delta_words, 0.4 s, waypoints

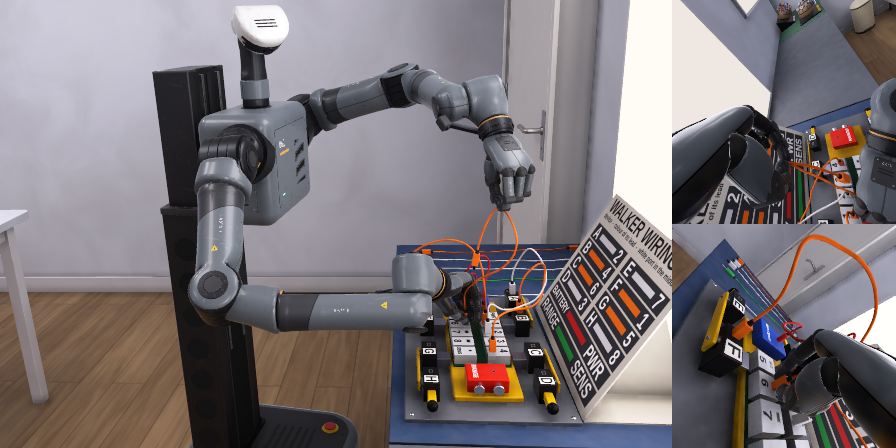R 228 564 1138, 42 90 13, 45 -32 83, 0, tips 15 43 121, 25 62 126, 6 52 124, -13 48 121. L 289 332 1098, 1 100 -1, -29 1 96, 0, tips 17 -39 108, 24 -50 109, 6 -45 63, -14 -42 56. Base. Camera 623, -1 30 95, 100 5 0

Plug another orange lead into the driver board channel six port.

R down 2 near 2 tipnear 1 open 30t503479503i501508499m500518500r499519500 L right 1 down 1 near 1 tipaway 0 open 1t501489494i499511492m500500500r500500500 B500500500
